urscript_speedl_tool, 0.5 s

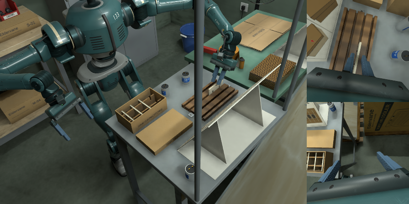R -356 709 649, 42 86 -28, -57 1 -82, 110. L 213 821 981, -34 89 -31, -67 0 74, 22. Base. Camera 890, -7 69 72, 99 11 0

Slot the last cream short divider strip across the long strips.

speedl(in_tool([0.000, 0.000, 0.000, 0.00, 0.00, 0.00]), a=5) # right
rq_move(0) # right
speedl(in_tool([-0.019, 0.000, 0.037, 0.00, 0.00, 0.00]), a=5) # left
rq_move(204) # left
set_base([0.000, 0.000, 0.000])
